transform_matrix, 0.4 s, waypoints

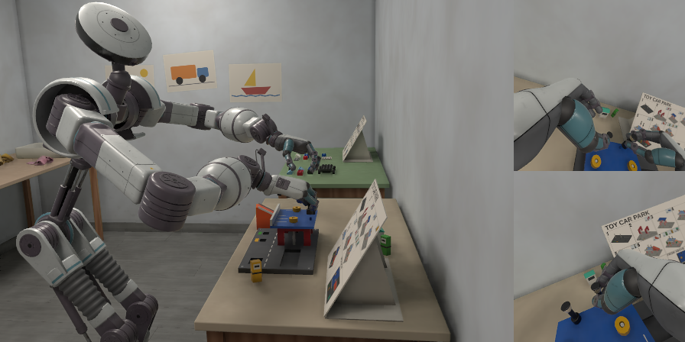R 736 57 158, 41 64 -65, 86 -51 4, 6, tips 22 44 153, 30 69 155, 6 71 155. L 705 220 252, 21 -78 -59, -96 -26 0, 50, tips 21 -23 153, 30 -93 155, 6 -93 155. Base. Camera 849 -1588 601, -17 97 -20, 99 16 -4
right matrix: 0.310 0.858 0.408 0.736 0.577 -0.512 0.637 0.057 0.756 0.038 -0.654 0.158; gripper: 0.006; thumb: 0.022 0.044 0.153; index: 0.030 0.069 0.155; middle: 0.006 0.071 0.155
left matrix: 0.154 -0.965 0.213 0.705 -0.566 -0.263 -0.781 0.220 0.810 0.000 -0.586 0.252; gripper: 0.050; thumb: 0.021 -0.023 0.153; index: 0.030 -0.093 0.155; middle: 0.006 -0.093 0.155
base: 0.000 0.000 0.000

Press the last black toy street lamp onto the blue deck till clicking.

right matrix: 0.306 0.859 0.410 0.738 0.576 -0.510 0.639 0.062 0.758 0.041 -0.651 0.149; gripper: 0.000; thumb: 0.022 0.053 0.151; index: 0.030 0.062 0.152; middle: 0.006 0.068 0.153
left matrix: 0.153 -0.965 0.214 0.704 -0.566 -0.263 -0.782 0.220 0.810 -0.001 -0.586 0.252; middle: 0.006 -0.094 0.155
